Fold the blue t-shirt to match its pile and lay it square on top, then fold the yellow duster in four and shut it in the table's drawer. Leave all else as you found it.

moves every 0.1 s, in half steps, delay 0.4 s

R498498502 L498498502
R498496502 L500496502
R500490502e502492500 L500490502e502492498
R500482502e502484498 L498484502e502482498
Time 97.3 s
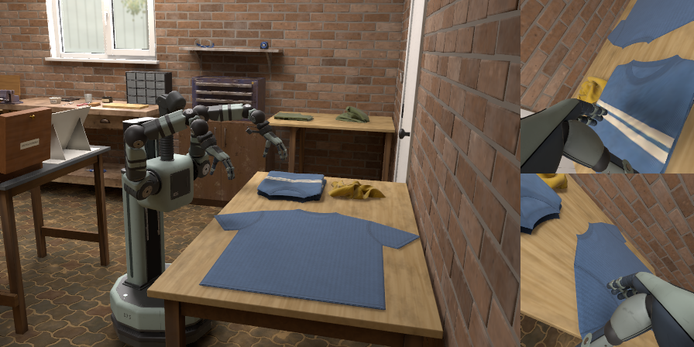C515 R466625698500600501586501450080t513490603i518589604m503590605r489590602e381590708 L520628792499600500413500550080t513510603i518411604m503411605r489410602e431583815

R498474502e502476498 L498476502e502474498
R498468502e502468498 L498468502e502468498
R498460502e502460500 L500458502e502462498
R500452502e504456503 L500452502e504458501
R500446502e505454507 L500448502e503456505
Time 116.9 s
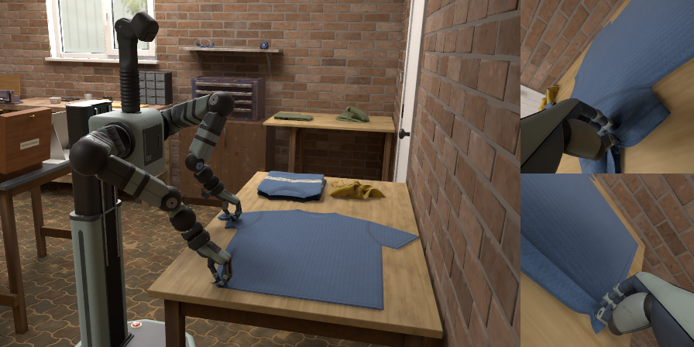C515 R476659547501600500598499478000t513535602i515548604m504547604r490544602e399569530 L478659666503600500401503487000t510461601i517454604m503453605r490456602e469552669

hold
hold
Lm501510496r500501500
hold
R496504499500500502500 L498498502500502502500
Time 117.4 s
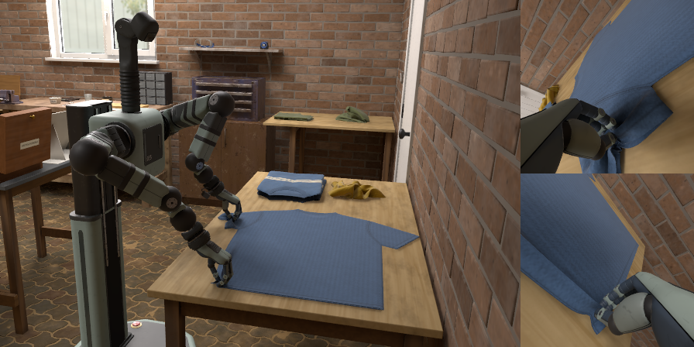C515 R476659547501600500598499478000t512535603i514547604m504547604r490543602e399569530 L478659667503600501401503487000t512460601i522457604m503453605r490457602e469552669

R498500500 L500490502t505478487
R498496500501500504500 L502480502500504502500
R498492500501500504500t505527485 L502472502500506502500
R500488500499500504500 L502470500498506502500m502510495r500501500
R502486502499500504500i503482492 L504470501498506500500
R504486503501500504500 L508468502500506500500
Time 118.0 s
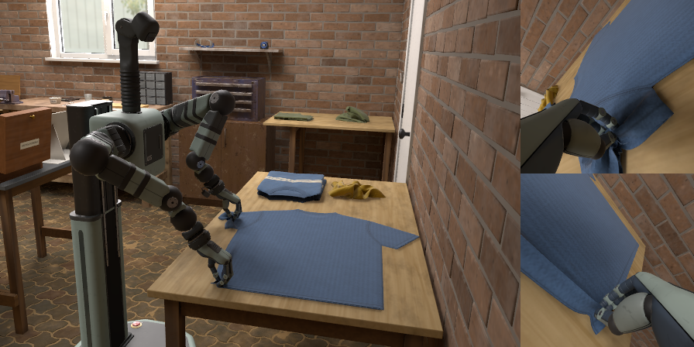C515 R476659547500600500598500478000t512535603i514547604m503546604r490543602e399569530 L478657667502600501401502488000t512459601i523458604m502453605r490458603e469551670

R502486500501500504500 L510466500500506502500
R504484501501500504500 L513464498499508504500
R506484501501500504500 L515464499500508502500
R508486500499500504500 L519464498500508502500
R508486500501502504500 L523464496500508502500
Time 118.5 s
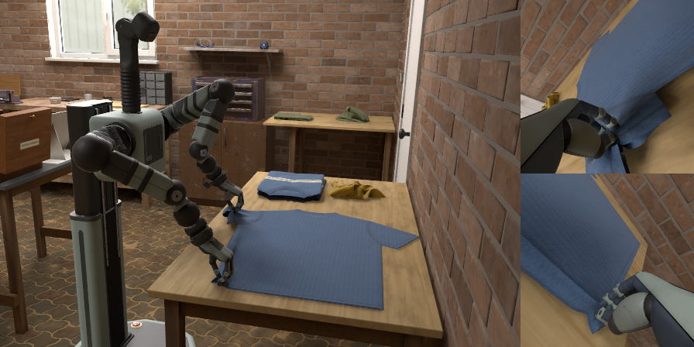C515 R477656547496600501598505478000t513535603i515548605m503547604r490543602e401566531 L480649666501600500400501494000t512459601i523458604m502453605r490459603e468542677

R508486500501502504500 L529466495500510502500
R510486500501500504500 L534468494500510502500
R512486500501500504500 L536470495500508502500e501492557
R512488500501500504500 L536470495500508502500
R513488498499500504500 L538474493500508502500
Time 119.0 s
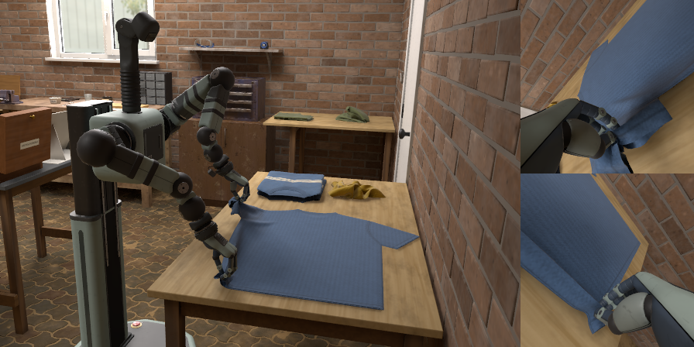C515 R479653546491600502597509478000t513535603i515548605m503547604r490543602e403564532 L485639665499600500400499502000t512459601i523458604m502453605r490459603e467532691

R513488498499500504500 L540476493500508502500
R513490498501500504500 L540480493500510502500
R515492499501500504500 L542482494500508502500
R515494499501500504500 L542484492500508502500
R512494500501500504500 L540486491500508502500
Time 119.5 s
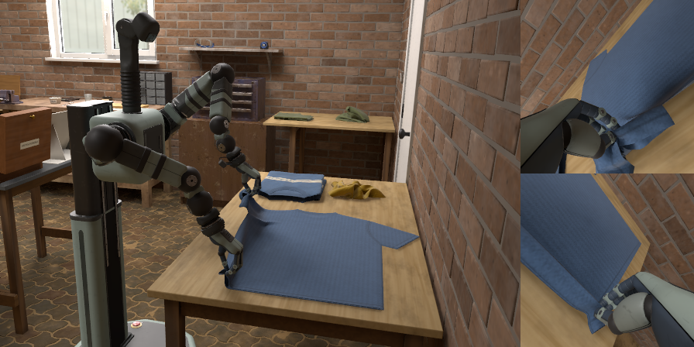C515 R482650546487599503597513478000t513535603i515548605m503547604r490543602e407561534 L496632663497600500401497510000t512458600i523458604m502453605r490459603e466529705

R513494498499500504500 L540490493500508500500
R513496498499500504500 L538494493500508500500
R512498500501500504500 L538496493500506502500
R512498500 L536498495500506502500
R511498498500500502500 L532500494500506500500
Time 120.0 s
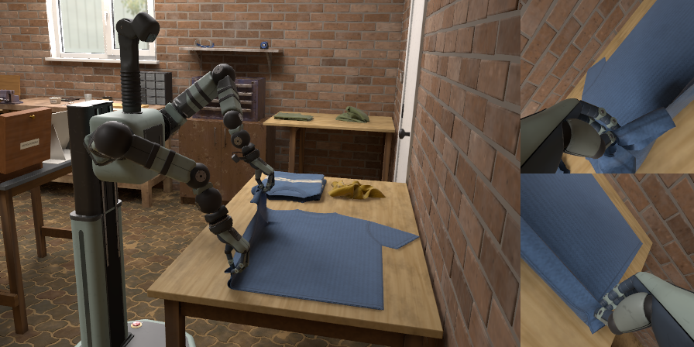C515 R486648545483598504596517478000t513535603i515548605m503546604r490543602e412559536 L508628660495600501402495518000t512458600i523458604m502453605r490459603e466530711

R508498500499500504500 L529500495500506500500
R508498500 L527500495498506500500
R508498502502500502500 L525500497498504500500
R508498502 L521500498500504502500
R504498501 L517500497
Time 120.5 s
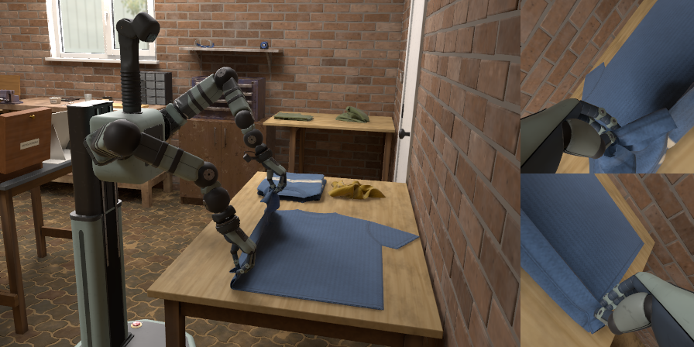C515 R490648544480598504595520478000t513535603i515548605m503546604r490543602e417558538 L518627658494600502403494524000t512458600i523458603m502453605r490459603e469533710

R502498500500500502500 L510500500500502500500
hold
hold
L498500502
hold
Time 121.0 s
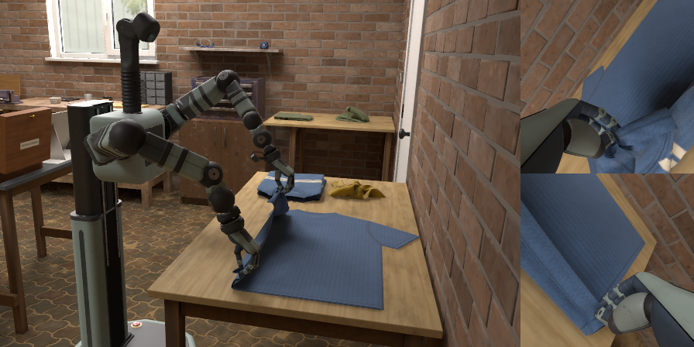C515 R492648544478597505595522478000t513535603i515548605m503546604r490543602e420558540 L524628656493600501404493527000t512458600i523458603m502453605r490459603e471536709

hold
R498496502
R497496504
hold
hold
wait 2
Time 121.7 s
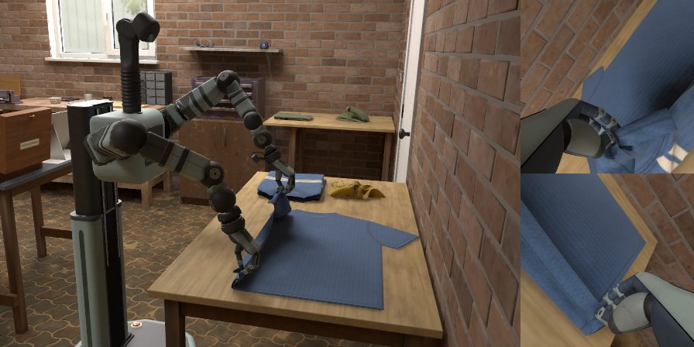C515 R492648543477597505595523478000t513535603i515548605m503546604r490543602e420558540 L524628656493600501404493527000t512458600i523458603m502453605r490459603e471536709

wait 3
R502498502 L506500501500502500500
R504498501 L516500499500504500500
R508498500 L523502496502504500500
R510498500502498502500 L527504495502504500500
R510500500 L530508494500506502500
R510500500502500502500 L532510494500508502500
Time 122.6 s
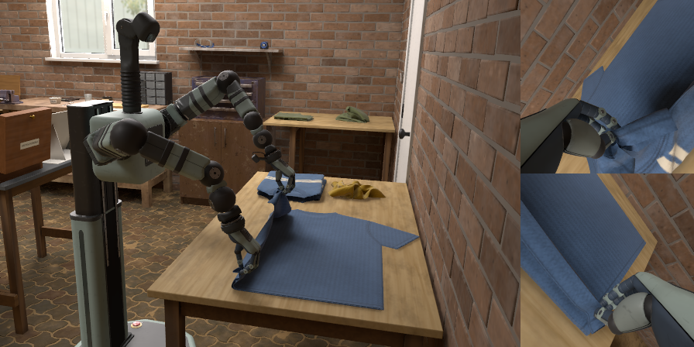C515 R492648544477597505595523478000t513535603i515548605m503546604r490543602e421558541 L525628656493600501404493528000t512458600i523458603m502453605r490459603e471536709

R510500500499500504500 L534512494500508500500
R513500498499500504500 L534514494500508500500
R512504500501500504500 L534520494500508502500
R510506500501500504500 L534524492500508502500
R510508500501500504500 L532528494502508500500
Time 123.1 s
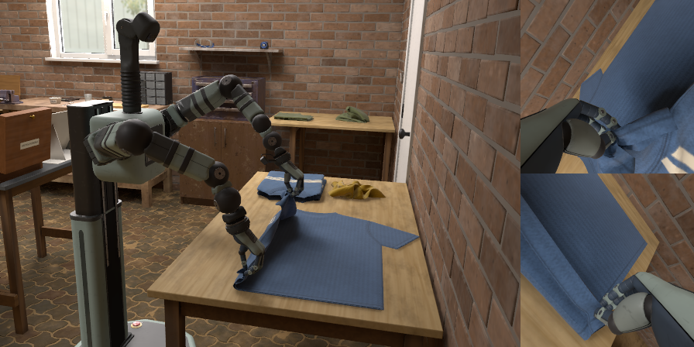C515 R495648543476597506595525479000t513535603i515548605m503546604r490543602e424558542 L533630654492600503406491533000t512458600i523458603m502453605r490459603e474540706

R508510500501500504500 L529532495502510500500
R508510500499500504500 L527534495500510500500
R508510500499500504500 L525534497500508500500t505479488
R506510499501500504500 L521534498500508502500
R504510501501500504500 L517536497500510502500
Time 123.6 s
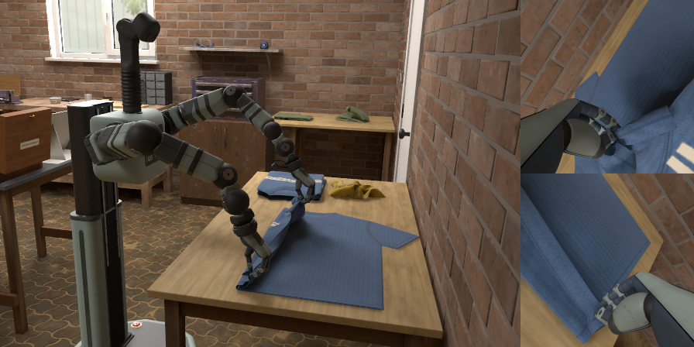C515 R499650542472596507593529480000t513535603i515548605m503546604r490543602e429560546 L542636652490599504409489540000t512458600i523458603m502453605r490459603e478549700

R504512501501500504500 L513536498502508500500t505479487i493512494m502511495
R504510501501500504500 L508534500502508500500
R500510502 L504530501500506502500
R500508502499500504500 L504528501500506502500
R500506502 L502524500500506500500
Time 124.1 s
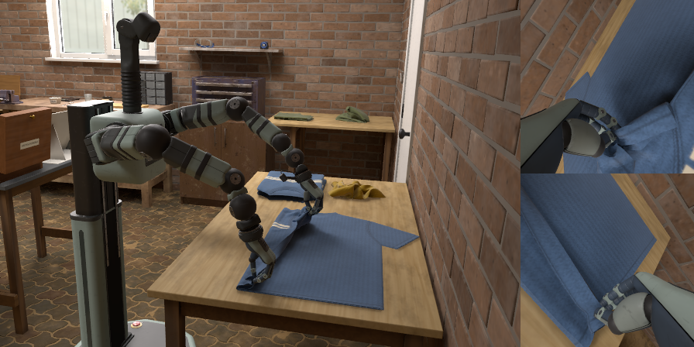C515 R501653542468594507592533480000t513535603i515548605m503546604r490543602e434563549 L549646651489599506413488548000t512458601i523458604m502453605r490459603e481560695

R498506502500500502500 L498518502500504500500
L497510504500502500500
hold
hold
hold
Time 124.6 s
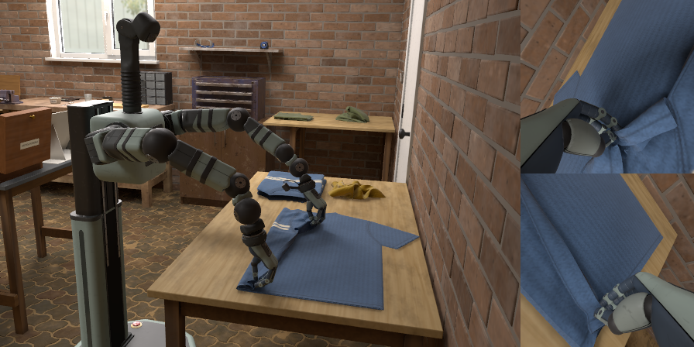C515 R502656542464593508591537480000t513535603i515548605m503546604r490543602e437565551 L551655650488599507416486553000t512458601i523458604m503452606r490459603e482569692

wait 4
R497498504500500498500t503521490i502486494m500493497 Lt504481489i493511495m501511495
R497498504499500496500t502518492i502487495m500494498 L497498504498500498500t502492497i494505498m500506497r500497500
R498496502499500494500t501513495i501490497m500496499r500501500 Lt502507502i496498500m500501499r500493500
R498496502500502492500t500503499i500497499m501500499r500505500 L498496502499500496500t504511504i499497501m500501499
R500498502498502489500t499494501i501503500m500505500r500507500 L498496502497500495500t505517504i499493501m501499498r500493500
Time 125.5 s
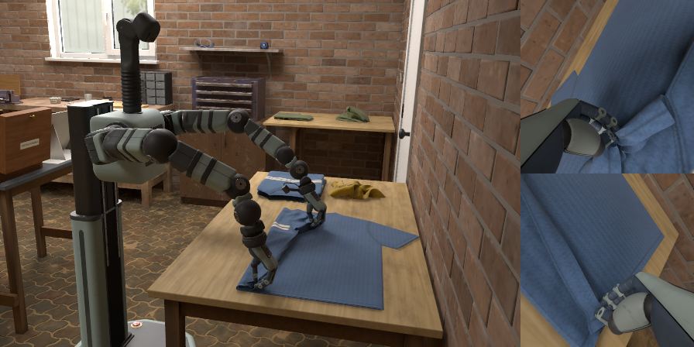C515 R502657541464593508591537480000t513535603i515548605m503546604r490543602e437566551 L551657650488599508417486553000t512458601i523457604m503452606r490459603e482570692

R500498502498500489500t499495501i501501500m500502500 L498498502497500495500t505513503i499496500m500501498r500498500
R500496502498500489500t499491501i501505500m500505500r500506500 L500500502497500495500t502509501i500495500m500497500r500496500
R502496502496500489500t499495500i500502500m500502500r500503500 L500498500497500495500t500501500i500499500m500498501r500498500
R502498500496500489500t500494500i500505500m500505500r500505500 L502498500495500495500t499502500i500496500m500495501r500495500
R502498500498500489500t500498500i500502500m500502500r500502500 L502498498495500493500t499500500i500499500m500498500r500498500
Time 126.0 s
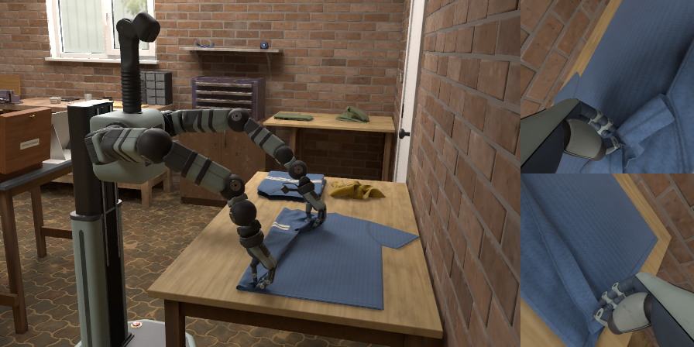C515 R502657541471595507593530479004t513532604i517549605m503549605r490548602e434565549 L551656650491599506416489554006t513470604i517451605m504451605r490451602e482569693

R504496501498500489500t500496500i500505500m500505500r500505500 L502498498495500493500t499504500i500496500m500495500r500495500
R504496501498500489500t500498500i500502500m500502500r500502500 L502496498495500493500t500501500i500499500m500499500r500499500
R506498499498500489500t500496500i500504500m500504500r500505500e493512493 L506496499495500493500t500503500i500496500m500496500r500496500
R511498498498500489500t500498500m500502500r500502500 L509498498496500491500t500501500i500499500m500499500r500499500
R519498498496500487500t500497500i500503500m500503500r500503500 L513498494494498491500t500504500i500496500m500496500r500496500
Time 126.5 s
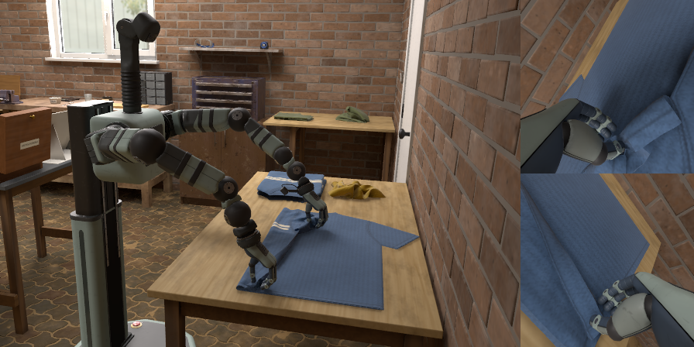C515 R503657541481598505596520478016t512525604i518554605m503554605r490554602e431565546 L553656649496600503416496554015t513475605i517447605m503447605r490446602e482569695

R527498497496500487500 L520498492494496491500t500501500i500499500m500499500r500499500
R533498496498500489500t500498500i500502500r500502500 L524496490492494488500t500503500i500497500m500497500r500497500
R536498495498500489500t500498500m500501500 L525496488492492488500t500501500i500499500m500499500r500499500
R534496494498500491500 L522496490494492491500t500502500i500498500m500498500r500498500
R532496494497500493500i500501500m500501500r500501500 L518496491494494491500i500499500m500499500
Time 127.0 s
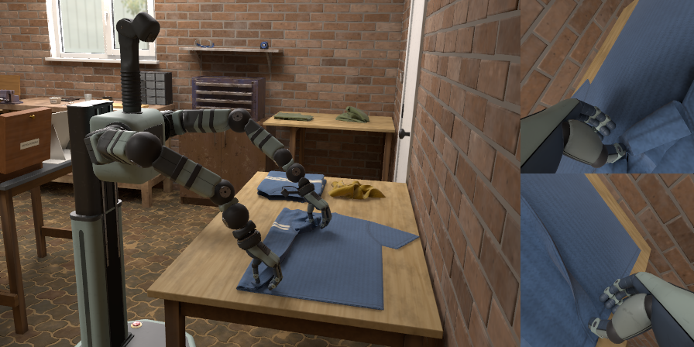C515 R508657540491600502597509478025t512521604i518558605m503559605r490559602e429566544 L556656648504600498415505553024t513479605i517443605m503442605r490442603e483570696

R525496497499500496500 L511494496496494491500t500502500i500498500m500498500r500498500
R516496499t501499500i500501500m500502500r500501500 L506492499497494493500t500501500i500499500m500499500r500499500
R511488498 L500488500497496493500t500502500i500498500m500499500r500499500
R508484500t500498500i500501500r500501500 L500484502497496493500i500499500
R508478502 L499480504497494495500t500502500i500499500m500499500r500498500
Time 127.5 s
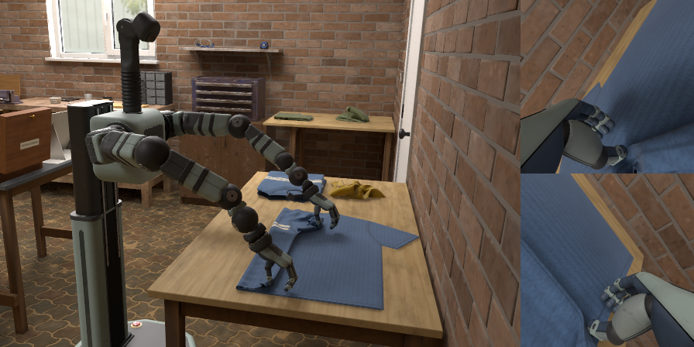C515 R517657538499600500598501478029t512519604i518560605m503560605r490561602e433570547 L563655644514599492413516547028t513481605i517440605m503440605r490440603e483575694

R506474501i500501500m500501500r500501500 L498478502498494498500t500501500r500499500e500498508
R504470499r500501500 L498474502498496498500t500502500i500499500m500498500r500498500e500494508
R504470501t500499500i500501500r500501500 L497474504498496498500t500501500m500499500r500500499e500488500
R502468500 L499472504499496496500t500502500i500498500m500498500r500499500
R502468500i500501500m500501500r500501500 L498474502t500501500i500499500m500499500r500499500
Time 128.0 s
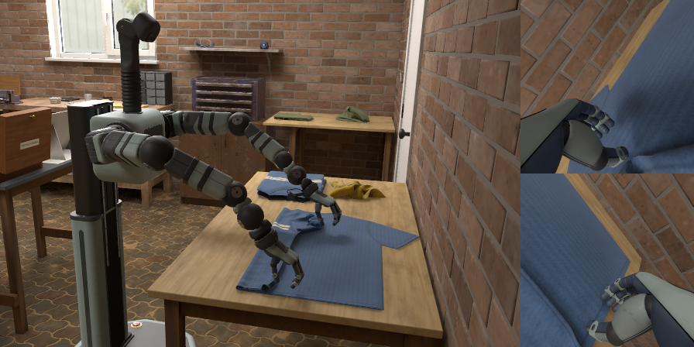C515 R521653537499600501598501478032t513517604i518562605m503562605r490562602e435570549 L564652644519598491412521542032t512483605i518438605m503438606r490438603e483573694

R500472502 L498474502498498498500t500501500i500499500r500498500
R500474502t500499500 L498476502498496500500i500499500m500499500
R498476502 L497478504t500501500
R498480502 L498482502
R498486502 L498490502
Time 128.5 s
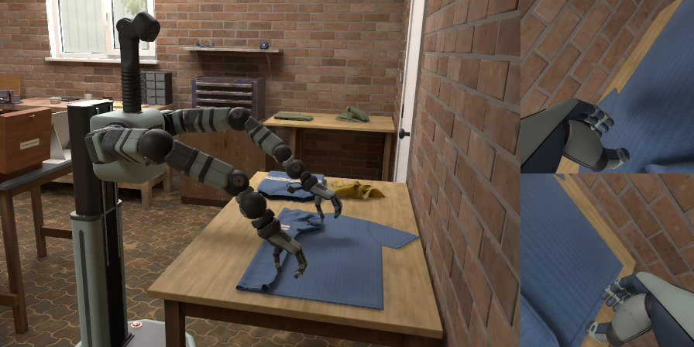C515 R522646537499600501598501478034t512516604i518563605m503563605r490563602e435565549 L565645644522597491411524539035t512485605i518437605m503436606r490436602e482569696

hold
hold
hold
L488498512499494496500t501502500i500498500m500498500r500498500
L475500522497488493500t501501500i500499500m500499500r500499500
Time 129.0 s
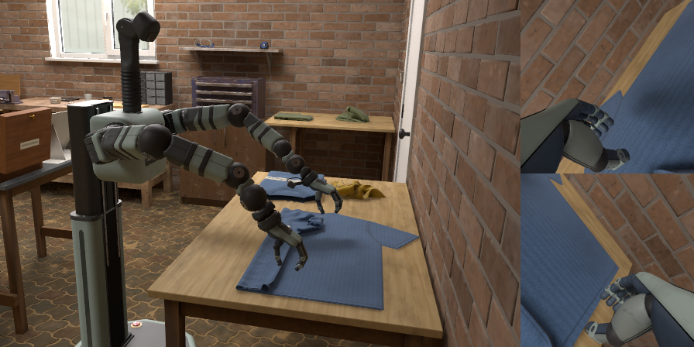C515 R523641537499600501598501478035t512515604i518563605m503564605r490564602e435562550 L565641644522597490411524538037t512485605i518436605m503435606r490435602e482565697

L468504527498484491500t500504500i500496500m500496500r500496500
L466510530498484491500t500501500i500499500m500499500r500499500
L466512530498484491500t500504500i500496500m500497500r500496500
L466516530498486491500t500501500i500499500m500499500r500499500
L468520527497490493500t500505500i500496500m500496500r500496500
L473524523t500501500i500499500m500499500r500499500
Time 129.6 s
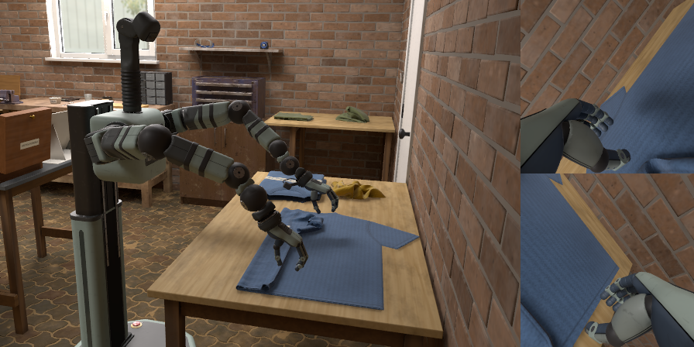C515 R523641537499600501598501478035t512515604i518563605m503564605r490564602e435562550 L561641647527596491409528531040t513487605i518434605m503434606r490433602e482562700

L478530520500498500500t500504500i500496500m500496500r500496500
L482534517t500502500i500498500m500498500r500499500
L486532511t500505500i500495500m500495500r500496500
L490526508t500504500r500496500
L495514505
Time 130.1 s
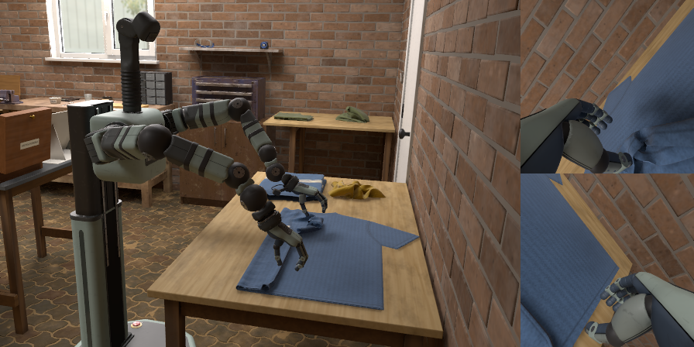C515 R523641537499600501598501478035t512515604i518563605m503564605r490564602e435562550 L553646654534594492408535521049t512491605i518430605m503430606r489429602e482561705

L498504502
hold
hold
hold
hold
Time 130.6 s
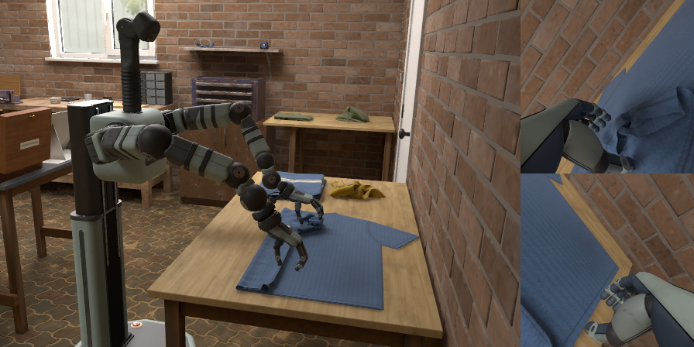C515 R523641537499600501598501478035t512515604i518563605m503564605r490564602e435563550 L550654657534594493408534520058t512496605i518425606m503425606r489424602e483565706

hold
L498498500
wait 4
B501500500
B503500500
B505500500
B507500500
L500500502 B509500500
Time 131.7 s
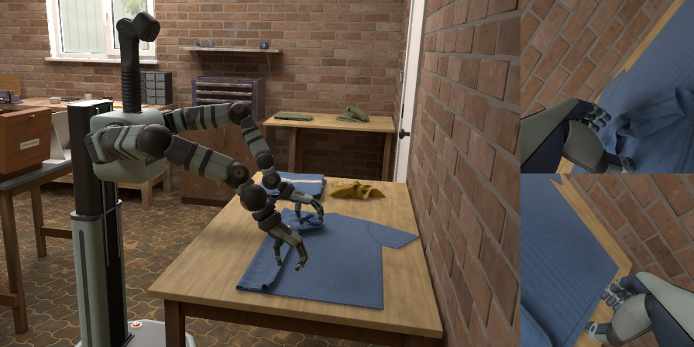C515 R523641537499600501598501478035t512515604i518563605m503564605r490564602e435562550 L550654656534594493408534520059t512496605i518425605m503425606r489424602e483565705

B510500500
B511500500
B512500500
B513500500
B514500500
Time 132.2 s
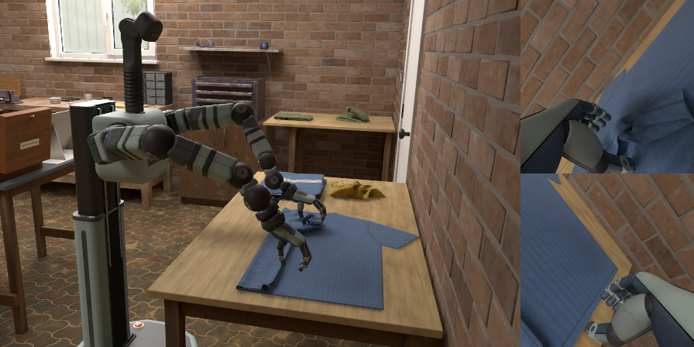C515 R525641536499600501598501478035t512515604i518563605m503564605r490564602e438563549 L553654656534594493408534520059t512496605i518425605m503425606r489424602e486565705

B515500500
B516500500
B516500501
B516500501
B516500500
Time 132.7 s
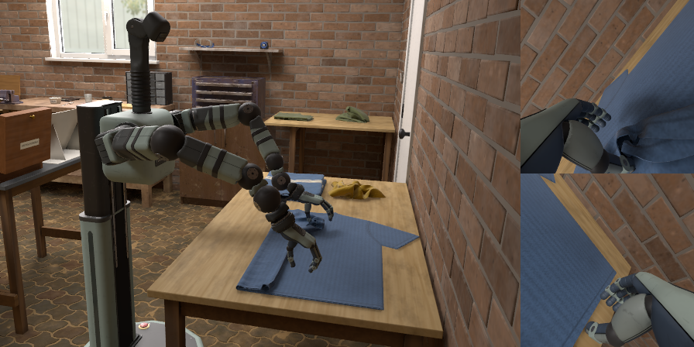C515 R532641535499600501598501478035t512515604i518563605m503564605r490564602e444563547 L559654654534594493408534520059t512496605i518425605m503425606r489424602e492565703

B516500500
B516500500
B516500500
B515500500
B514500500
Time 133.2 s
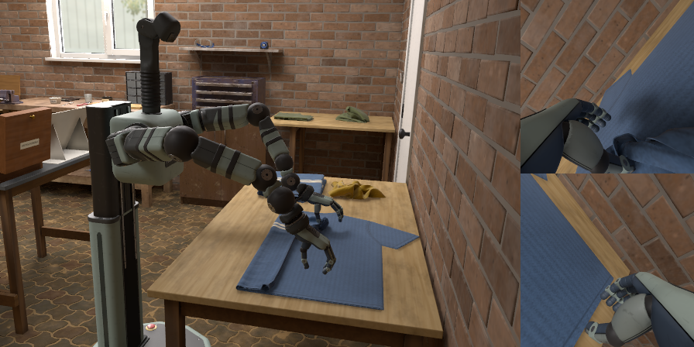C515 R541641533499600501598501478035t512515604i518563605m503564605r490564602e453562545 L568654652534594493408534520059t512496605i518425605m503425606r489424602e501565701

B513500500
B512500500
B511500500
B509500500
B507500500
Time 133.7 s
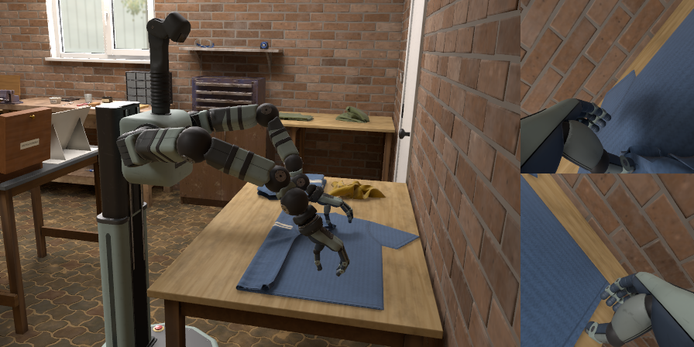C515 R549641531499600501598501478035t512515604i518563605m503564605r490564602e461562543 L576654651534594493408534520059t512497605i518425605m503425606r489424602e509565700

B506500500
B505500500
B503500500
hold
hold
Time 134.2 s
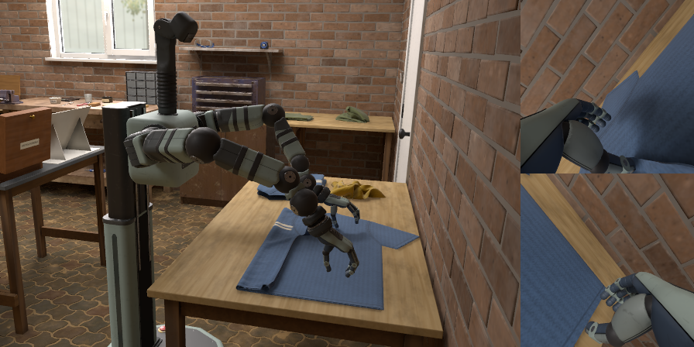C515 R554641530499600501598501478035t512515604i518563605m503564605r490564602e466562542 L582654649534594493408534520059t512497605i518425605m503425606r489424602e514565698

hold
hold
hold
hold
R482500507 L500488498501504504500t500501500r500502500
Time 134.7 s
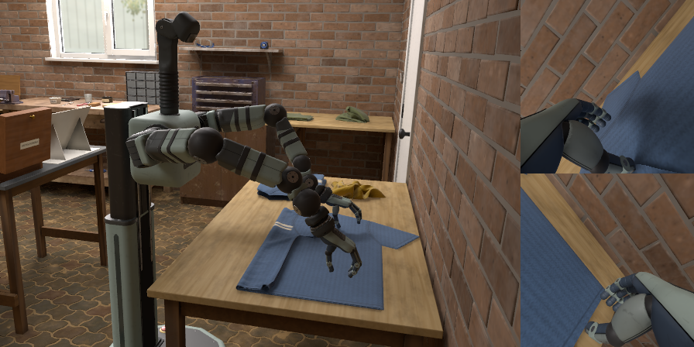C515 R556641529499600501598501478035t512515604i518563605m503564605r490564602e468562542 L583654649534594493408534520059t512497605i518425605m503425606r489424602e515565698

R468504510498500498500 L503476496502508509500t500495500i500503500m500502499r500505500
R457506510 L503470493504514513500t501500500i500501500m500501500r500501500
R453508513 L502472488503518515500t500497500i500504500m500504500r500503500
R457508514 L505480487505520517500t500497500i500504500m500505500r500503500
R463510511 L507488485507522518500i500504500m500505500r500505500
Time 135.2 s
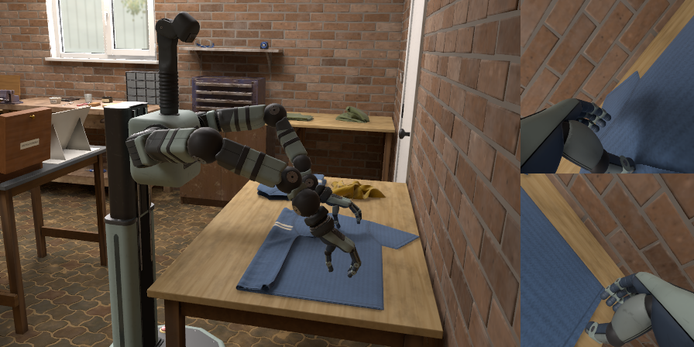C515 R555641530499600501598501478035t512515604i518563605m503564605r490564602e467562541 L583653649532594493408533521059t512497605i518425605m503425606r489424602e515564698

R470508508 L507492483507524516500t500497500i500504500m500504500r500504500
R474508507 L505494485507524516500t500497500i500505500m500504500r500504500
R480506506 L503496486506522513500t500497500
R487504506 L502496488504518509500t500496500i500502500
R493502503 L499498494503510505500t500495500i500503500m500502500
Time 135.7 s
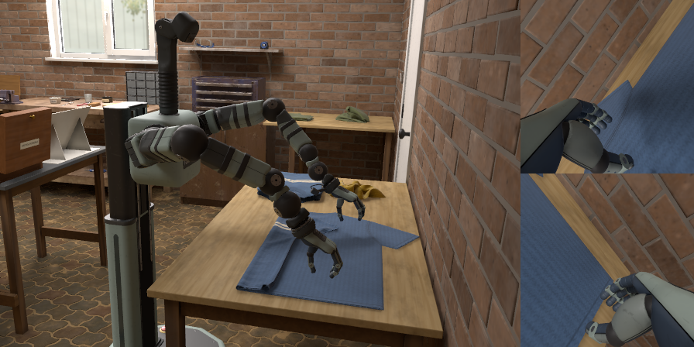C515 R544644533500600500598500478035t512515604i518563605m503564605r490564602e458560535 L584648645517598493409518538050t513493605i518430605m503430605r489430602e514560697

L498498500t501488498i500507499m500504499
Lt500499500i500499500m501500500
Li500497500m500499500
hold
B501500500
